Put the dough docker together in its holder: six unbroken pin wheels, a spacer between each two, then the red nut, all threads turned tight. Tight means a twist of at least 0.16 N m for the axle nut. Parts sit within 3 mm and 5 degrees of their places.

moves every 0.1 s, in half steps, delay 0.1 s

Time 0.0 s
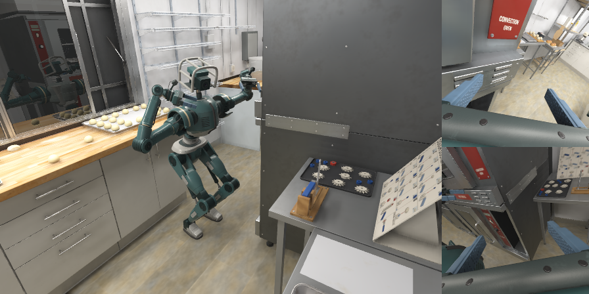C525 R461593599593536506503509400110e387637565 L549595671511535407403485483110e550626778

hold
R500498500 L500498500
R500490500e500490500 L500490500e500490500
R500478500e500480500 L500478500e498478502
R500470500e502470498 L500468500e498468502
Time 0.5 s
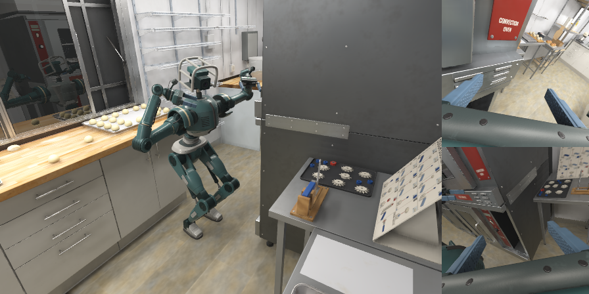C525 R461590599593536506503509400110e387635565 L549593671511535407403485483110e551623778

R500462500e500462500 L500462500e500462500
R500452500e495452503 L500454500e507458493
R500448500e491446504 L500448500e512458488
R500454500e495452503 L500452500e507458493
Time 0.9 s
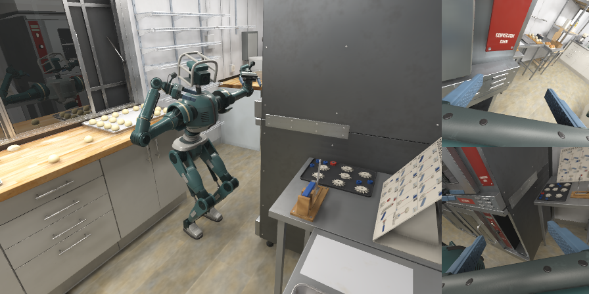C525 R461582599593536506503509400110e386628565 L549585671511535407403485483110e551617777

R500456500e498456502 L500456500e503458496
R500460500e502460498 L500460500e498458502
R500460500e502460498 L500460500e498458502
R500458500e500458500 L500458500e500458500
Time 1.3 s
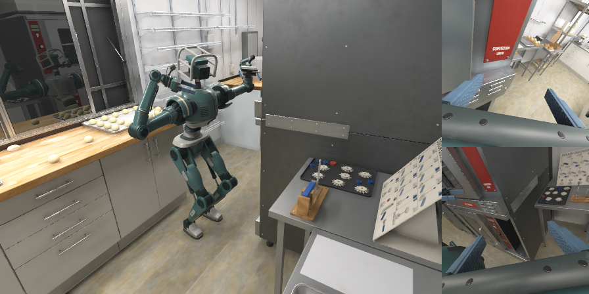C525 R461573599593536506503509400110e385618566 L549575671511535407403485482110e552608776

R500460500e500460500 L500460500e500458500
R500458500e500458500 L500458500e500458498
R500460500e502460498 L500460500e500458502
R500458500e500458500 L500458500e500458500
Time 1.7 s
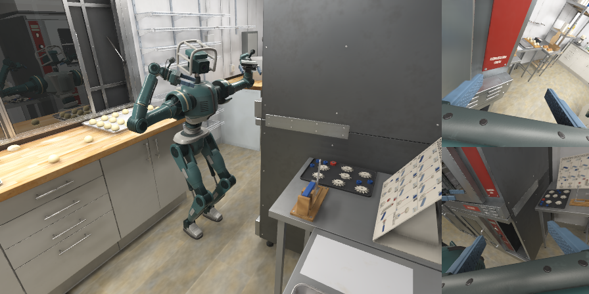C525 R461563599593536506503509400110e385609566 L549566671511535407403485483110e552599776

R500460500e502460500 L500460500e498458502
R500460500e500460500 L500460500e498458502
R500460500e500460500 L500460500e500458500
R500458500e500458500 L500458500e500458500
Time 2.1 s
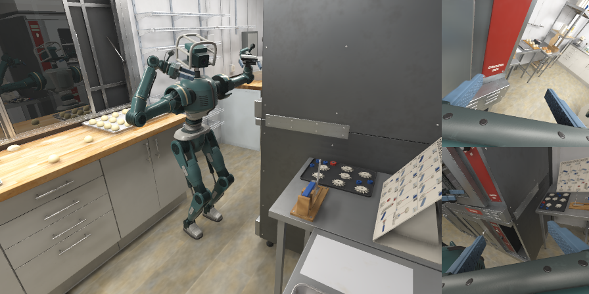C525 R461555599593536506503509400110e386600566 L549557671511535407403485483110e552590777

R500456500e500456500 L500456500e500458498
R500458500e500458500 L500458500e500458498
R500460500e500460500 L500460500e500460500
R500460500e500462500 L500460500e500460500
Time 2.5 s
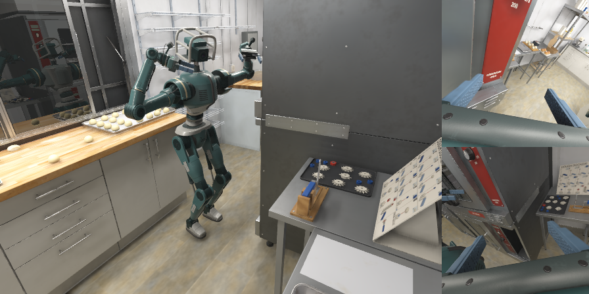C525 R461546599593536506503509400110e385591566 L549548671511535407403485482110e552581776

R500462500e502462498 L500460500e498460502
R500464500e505466497 L500464500e493458505
R500470500e511472494 L500472500e485458514
R500480500e509482496 L500482500e486470512
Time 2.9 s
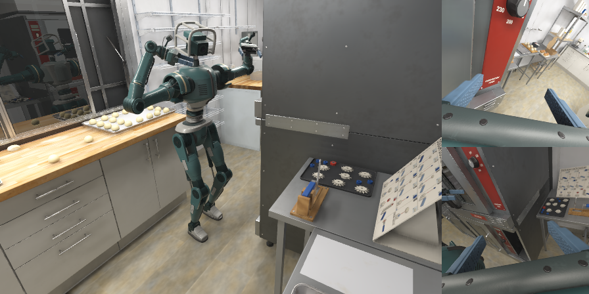C525 R461537599593536506503509400110e387581565 L549539671511535407403485482110e551570778

Re504492499 L500492500e495486505
hold
L500498500
hold
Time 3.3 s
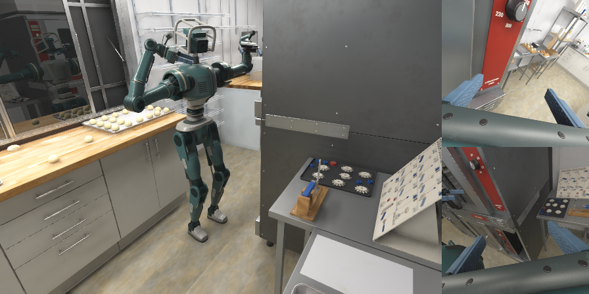C525 R461536599593536506503509400110e387581565 L549539671511535407403485483110e550569779

hold
hold
B500499500
B501497500
B502494500
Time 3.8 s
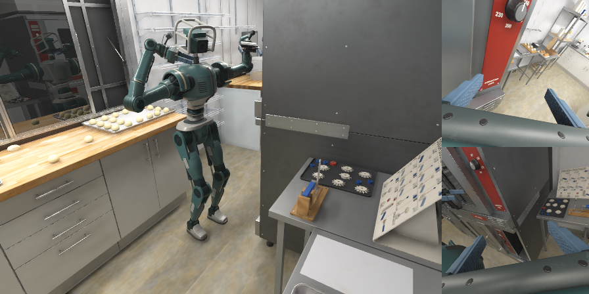C525 R461536599593536506503509400110e387580564 L548538671511535407403485483110e550569778

B502490500
B503487500
B504485500
B504483500
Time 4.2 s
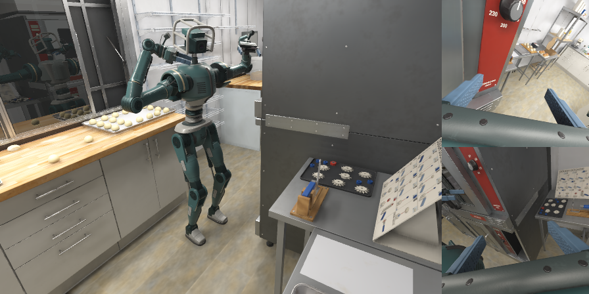C525 R459536595593536506503509400110e385580561 L546538667511535407403485483110e548569775

B505480500
B505477500
B506475500
B507473500
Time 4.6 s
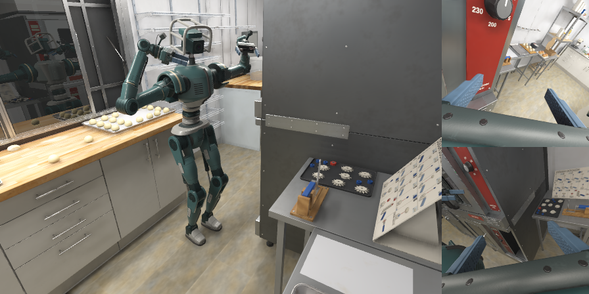C525 R454536585593536506503509400110e380580551 L542538657511535407403485483110e543569764

B507471500
B507469500
B508467500
B509465500
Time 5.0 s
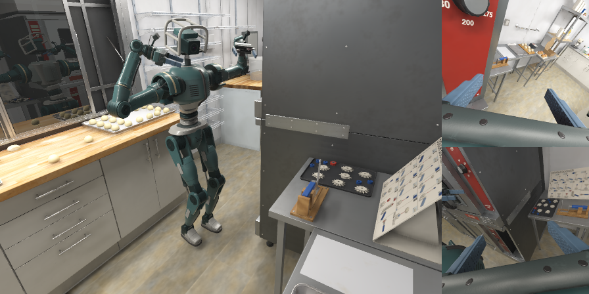C525 R449536575593536506503509400110e376580542 L537538647511535407403485483110e539569756

B509464500
B509463500
B509462499
B509461499
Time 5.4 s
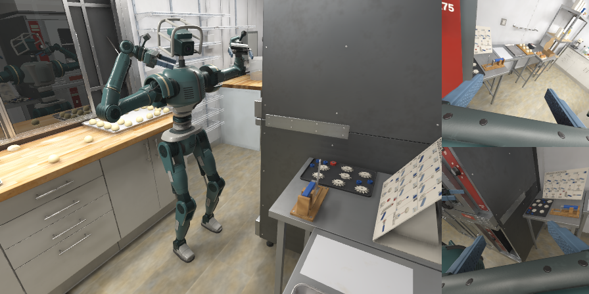C525 R442536560593536506503509400110e369580528 L530538632511535407403485483110e532569741

B510460500
B510460500
B510460500
B510460500
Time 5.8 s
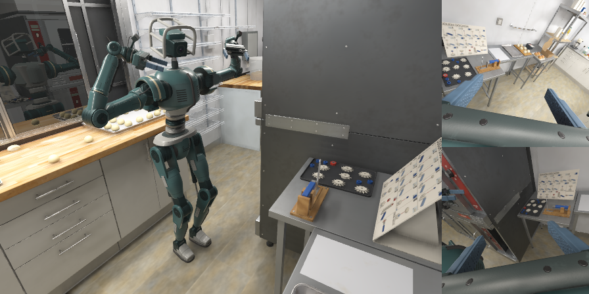C525 R434536544593536506503509400110e361580512 L522538616511535407403485483110e525569725

B510460500
B509460500
B509461500
B509462500
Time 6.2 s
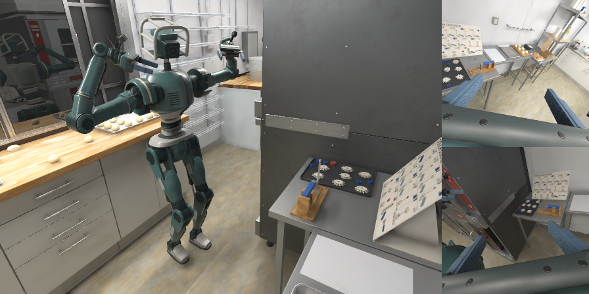C525 R427536528593536506503509400110e353580496 L514538600511535407403485483110e517569709

B509463500
B509464500
B509466500
B508468500
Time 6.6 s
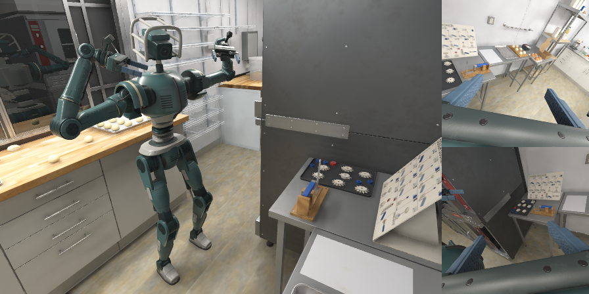C525 R419536514593536506503509400110e346580481 L507538586511535407403485483110e509569694

B507469500
B507471500
B506473500
B506475500
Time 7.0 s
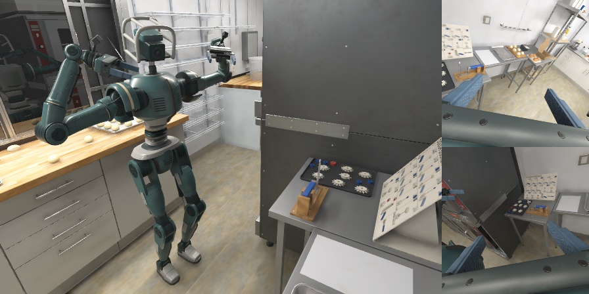C525 R413536500593536506503509400110e339580466 L500538572511535407403485483110e502569679

B505478500
B505481500
B504483500
B504485500
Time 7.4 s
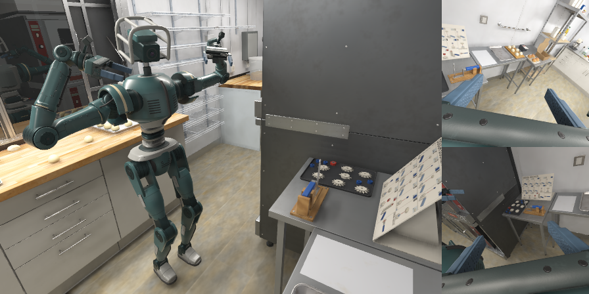C525 R409536493593536506503509400110e335580460 L496538565511535407403485483110e499569673

B503488500
B502491500
B501494500
hold
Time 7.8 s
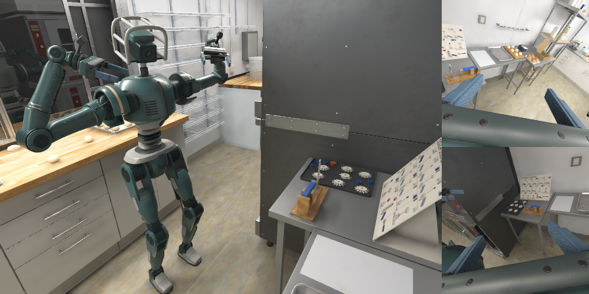C525 R407536489593536506503509400110e333580454 L494538560511535407403485483110e496569668

B503499499
B508498498
B516495497
B524492496
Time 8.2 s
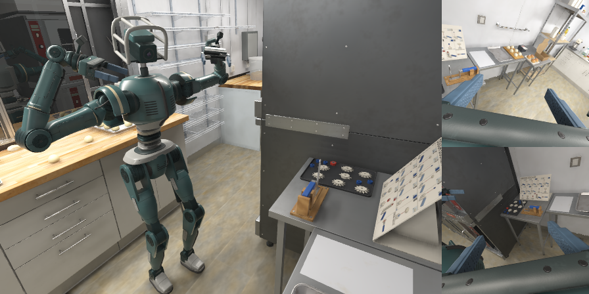C525 R408536486593536506503509400110e334580452 L496538558511535407403485483110e498569664

B532490495
B539488494
R502500498 B545485493
B550483492
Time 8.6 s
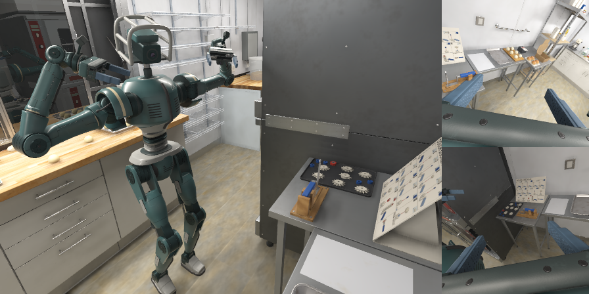C525 R416536472593536504501509400110e341580439 L505538542509535407402485485110e509569648

B555482491
B560481491
B564479490
B566478489
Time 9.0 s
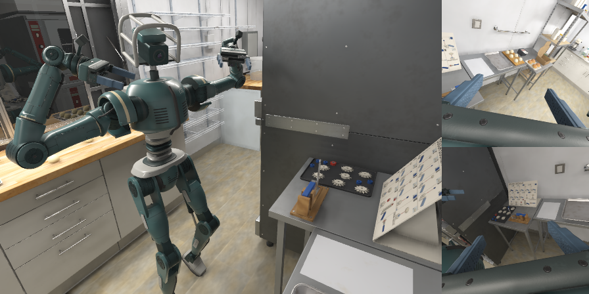C525 R425536452593536502499509400110e348580424 L516538520507535407402485487110e521569630

B567478489
B568478489
B568478489
B566479489
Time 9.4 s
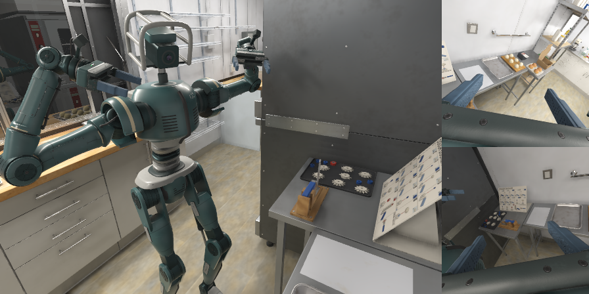C525 R437536425593536499495509400110e359580400 L530538489504535406402485491110e538569600

B564479490
B561480491
B557482491
B552484491
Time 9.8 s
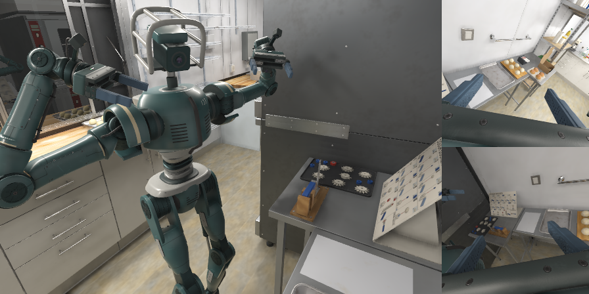C525 R448536399593536496492509401110e369580376 L543538461501535406401485493110e555569570

B546485492
B540487494
B533489495
B526491496
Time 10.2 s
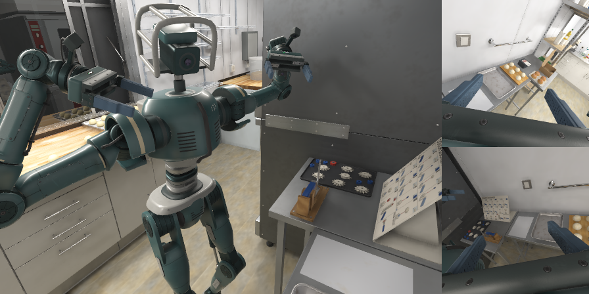C525 R456536379593536494490509401110e377580356 L552538439499535406401485496110e568569545

B519494497
B511497498
hold
hold
